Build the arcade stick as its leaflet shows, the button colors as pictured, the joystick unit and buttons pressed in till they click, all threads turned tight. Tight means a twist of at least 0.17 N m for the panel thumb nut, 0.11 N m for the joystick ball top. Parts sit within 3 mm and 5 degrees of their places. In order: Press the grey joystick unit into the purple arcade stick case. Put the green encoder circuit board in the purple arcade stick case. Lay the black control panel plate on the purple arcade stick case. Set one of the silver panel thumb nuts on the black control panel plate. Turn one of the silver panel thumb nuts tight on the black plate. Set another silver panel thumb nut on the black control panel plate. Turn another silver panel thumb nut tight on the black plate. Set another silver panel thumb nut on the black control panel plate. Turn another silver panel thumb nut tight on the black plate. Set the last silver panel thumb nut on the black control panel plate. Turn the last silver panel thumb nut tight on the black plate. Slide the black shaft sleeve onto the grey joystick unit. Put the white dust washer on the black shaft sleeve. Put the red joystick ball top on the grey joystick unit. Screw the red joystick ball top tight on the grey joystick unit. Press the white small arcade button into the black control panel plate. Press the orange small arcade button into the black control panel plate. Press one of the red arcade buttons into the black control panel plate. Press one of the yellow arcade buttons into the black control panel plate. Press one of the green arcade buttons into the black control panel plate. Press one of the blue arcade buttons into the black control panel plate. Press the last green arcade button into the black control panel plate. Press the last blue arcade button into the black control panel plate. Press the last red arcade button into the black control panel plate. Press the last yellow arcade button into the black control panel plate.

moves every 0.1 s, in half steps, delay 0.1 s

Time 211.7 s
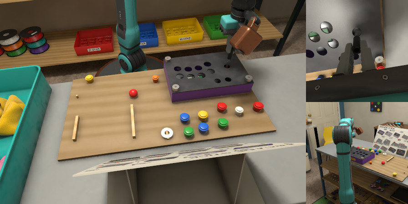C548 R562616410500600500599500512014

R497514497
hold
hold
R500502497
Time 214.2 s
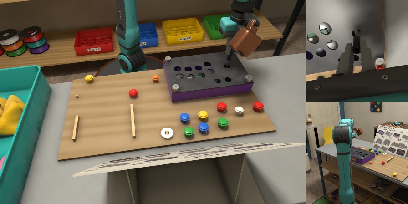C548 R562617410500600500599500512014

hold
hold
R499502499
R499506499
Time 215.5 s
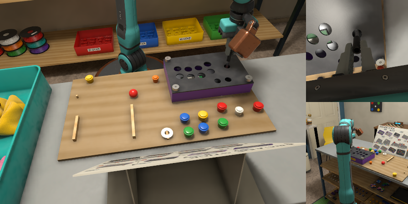C548 R562619410500600500599500512014

R500530497500500500509
R500530497
R500532497
R500532497
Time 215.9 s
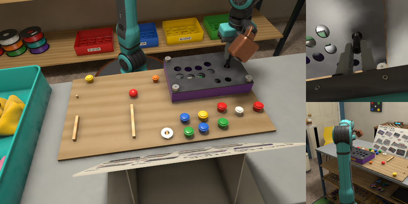C548 R562623410500600500599500512015

R500532497
R500530497
R497526497
R497520497
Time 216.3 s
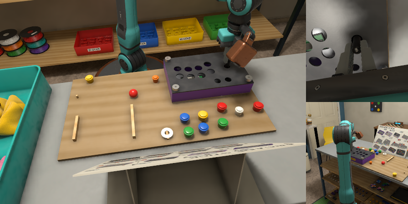C548 R562628410500600500599500512015

hold
hold
R500502497
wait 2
R500502497500500500511
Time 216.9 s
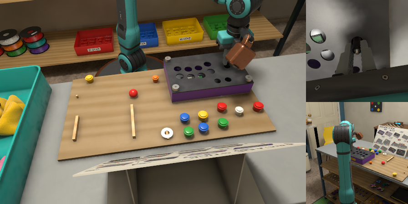C548 R562629410500600500599500512015

hold
hold
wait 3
R499488499
R500472497
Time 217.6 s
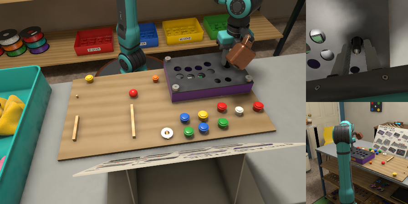C548 R562629410500600500599500512026

R498452496500502500500
R494442492500508500500
R479448478500528500500
R463458461500550500525
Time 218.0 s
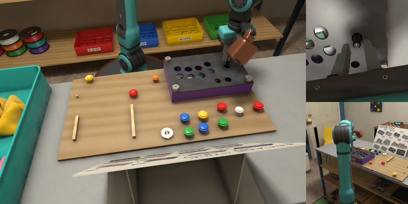C548 R562622409500600499600500510026

R444476437503572500500
R427488420500586500500
R414502405500596500500
R404510398500598500500
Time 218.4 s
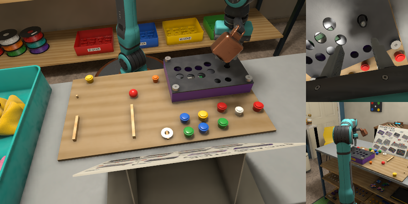C548 R553618400501600500596499472051

R402516394501600501500
R401522392501600501500
R401526392500600503500
R399528391499600501500
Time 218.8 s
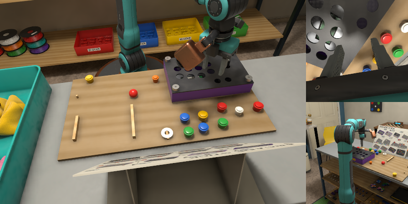C548 R538620384501600501567500426051

R399532391499600501500
R401534392499600501500
R401538392500600503500
R402540394500600503500
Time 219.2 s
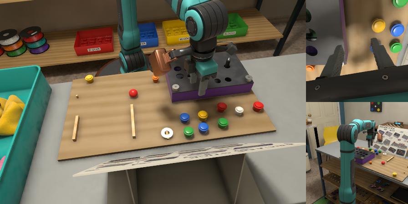C548 R524623370501600500525500403051

R405544396501600501500
R410544403500600500500
R420544416500598500500
R433542428499596501500
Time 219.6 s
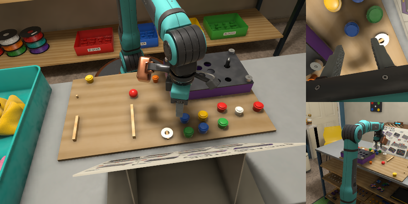C548 R508630352501600500464500407051

R451536447499582501500
R467532465499562501500
R481522480500538500500
R491514489
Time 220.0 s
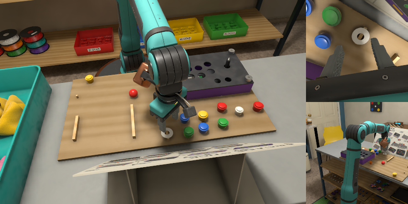C548 R500636344500600500428500430051

hold
hold
hold
hold
R500514497
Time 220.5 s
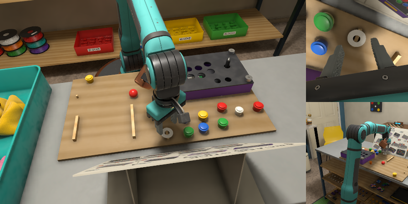C548 R500637344500600500425500434051

R500526500
R500540500
R500548500
R500546497
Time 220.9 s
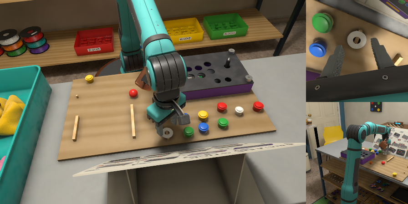C548 R500640344500600499425500434051

R500538497
R500524497
R499514499
hold
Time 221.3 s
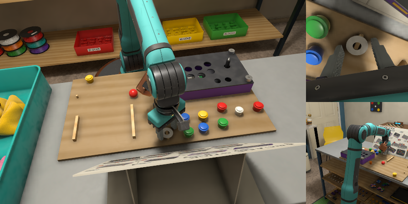C548 R500646344500600499425500434051

hold
hold
R500504497501500501475
hold
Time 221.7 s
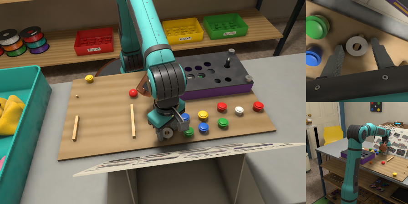C548 R500646344500600500425500434043

hold
hold
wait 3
R501490501500486500500
R506474505500468500500
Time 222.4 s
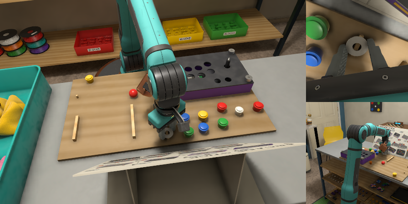C548 R500646344500600500426500433038

R518454519500444500500
R533444533500424500500
R550438552500412500500
R565436568501408499500
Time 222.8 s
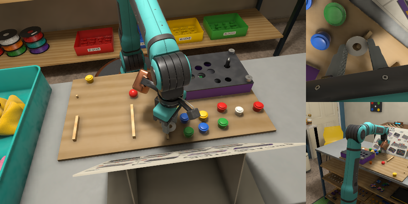C548 R504638348500600500454499411038

R579440583501406499500
R587448591501406499500
R592454598500406500500
R593460599500404500500
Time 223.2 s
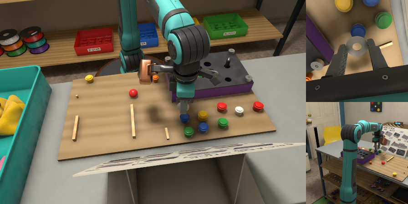C548 R517629362500600500504500400038

R595464601501404499500
R595468601501404499500
R596472602501404499500
R596476602501404499500
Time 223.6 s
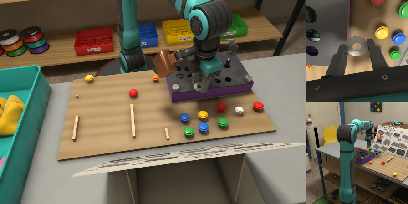C548 R530624376499600499548500412038

R598478603501406499500
R596484602501406499500
R595488601501406499500
R590492597501404499500
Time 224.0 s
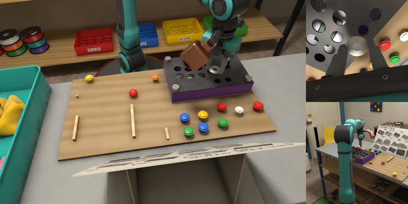C548 R548620395499600499589500454038

R581498586501406499500
R570506572501412499500
R550514552501432499500
R533518533501454499500
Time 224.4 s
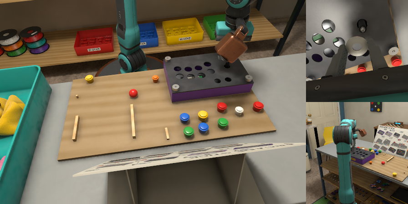C548 R560620407500600499600500501038

R518516516501476499500
hold
R501506501
hold
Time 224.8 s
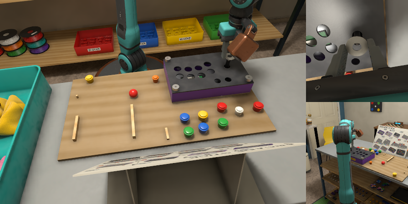C548 R562622410500600500599500511038

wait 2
R498508496
R498516496
R500520497
R500522497
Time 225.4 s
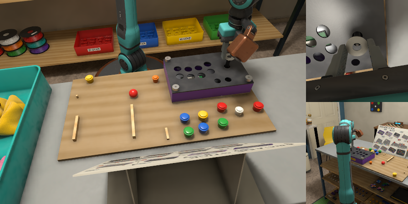C548 R562623410500600500599500511038

R500522497
R500520497
hold
R499508499
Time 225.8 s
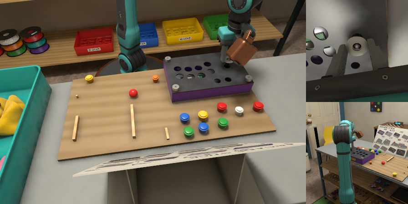C548 R562626410500600500599500511038

hold
hold
hold
R498518496
R498532496
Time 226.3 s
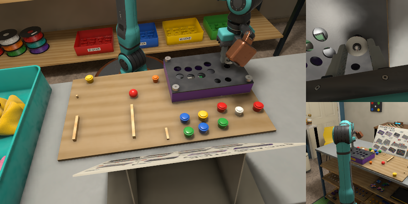C548 R562626410500600500599500511038

R500540497
R500538497
R499526499
hold
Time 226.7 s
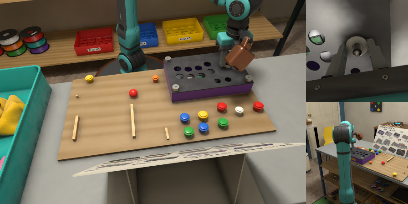C548 R562632410500600500599500511038

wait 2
R500502497
hold
R500502497500498500511
hold
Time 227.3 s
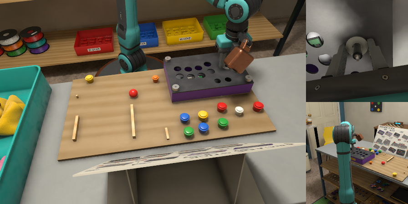C548 R562633410500600500599500511038

hold
hold
hold
hold
R500486497
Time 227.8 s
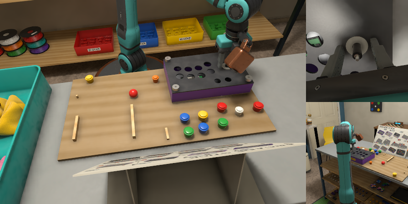C548 R562633410500600500599500512049

R500470497
R500444497
R497426497
R488412495
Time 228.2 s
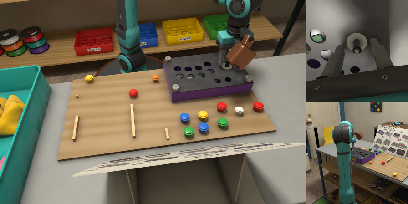C548 R562626410500600499599500512049

R476410491
R450420487501496501500
R423436481501494501497
R396460475
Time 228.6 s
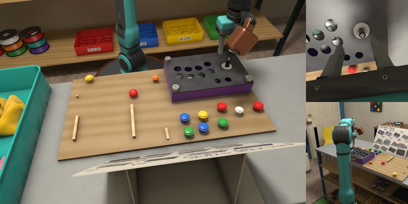C548 R556613408500600500599500514046

R376480470500494500500
R363498466500494500500
R358512465500492500500
R358522465
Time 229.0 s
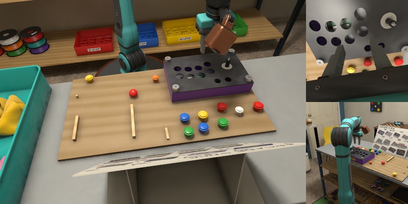C548 R538610405501600500599499516046

R358532465500492500500
R359536468
R360542466499492501500
R361546468
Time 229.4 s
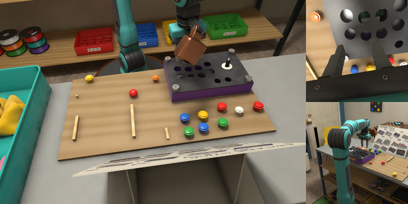C548 R516615400501600500598499520046

R363550466500492503500
R364554468
R364558468500492503500
R368560469
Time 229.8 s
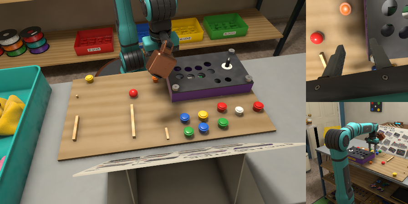C548 R492623394501600501597499524046

R376560470499492501500
R391558473
R410554477499492501500
R434548483
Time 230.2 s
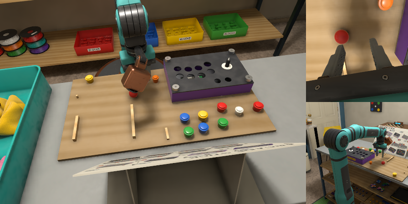C548 R475632390501600500596499527046

R457540488
R476526491
R488516495
hold
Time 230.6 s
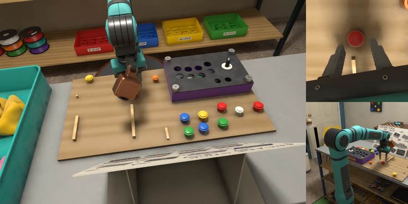C548 R469636389500600500596500529046

hold
hold
R499514499
R499526499
R499540499
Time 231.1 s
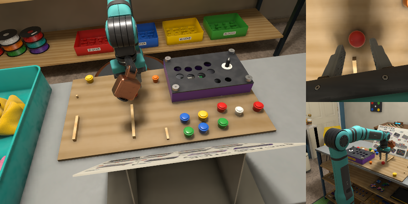C548 R469637389500600500596500529046

R499546499
R499544499
R499538499
hold
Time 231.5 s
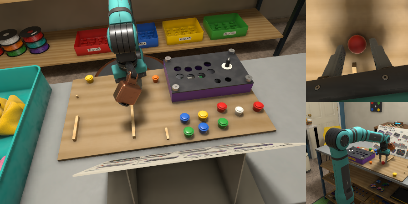C548 R469644389500600500596500529046

hold
hold
hold
hold
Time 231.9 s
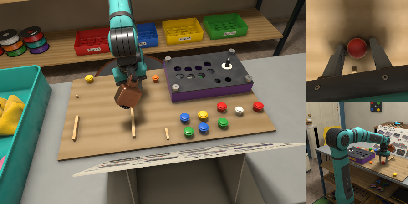C548 R469646389500600500596500529046

R500502497500498500475
hold
hold
hold
hold
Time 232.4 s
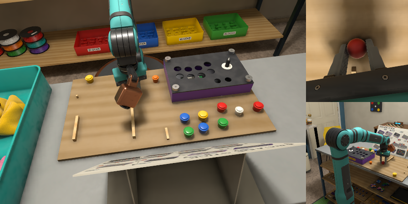C548 R469646389500600500595500530033

hold
R500488497500494500500
R506470500500484500500
R521450503500454500500
R544438508501422499500
R574432514501396499500
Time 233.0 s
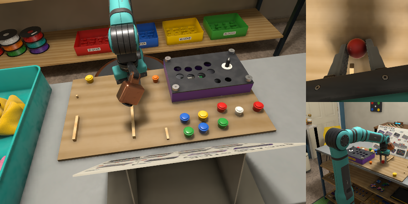C548 R471641390500600499590501543033

R600434518501382499500
R620438523501374499500
R631444528501372499500
R639450530501370499500
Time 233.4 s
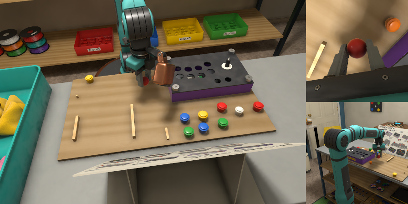C548 R486630393499600499547501588033

R640458531501370499500
R644462529501370499500
R646468531503370500500
R646472531503370500500
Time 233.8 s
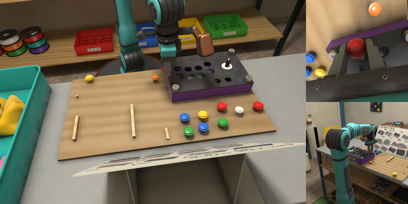C548 R508623398499600499478501598033

R647476532504370498500
R647478532503370497500
R648482531503370497500
R646488531501370499500
